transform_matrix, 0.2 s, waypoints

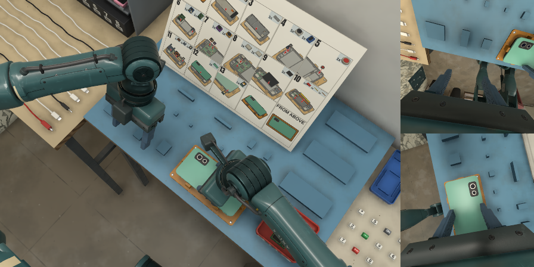R 429 137 45, 0 35 -94, 100 0 0, 58. L 383 321 124, -34 0 -94, -1 -100 0, 70. Base. Camera 260 39 861, 27 21 -94, 63 -78 1
right matrix: 0.004 1.000 0.001 0.429 0.938 -0.004 0.346 0.137 0.346 -0.001 -0.938 0.045; gripper: 0.058
left matrix: 0.939 -0.007 -0.343 0.383 -0.006 -1.000 0.002 0.321 -0.343 0.000 -0.939 0.124; gripper: 0.070
base: 0.000 0.000 0.000

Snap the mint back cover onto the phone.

right matrix: 0.005 1.000 -0.001 0.429 0.939 -0.005 0.343 0.137 0.343 -0.003 -0.939 0.042
left matrix: 0.939 -0.007 -0.344 0.384 -0.006 -1.000 0.002 0.321 -0.344 0.000 -0.939 0.123
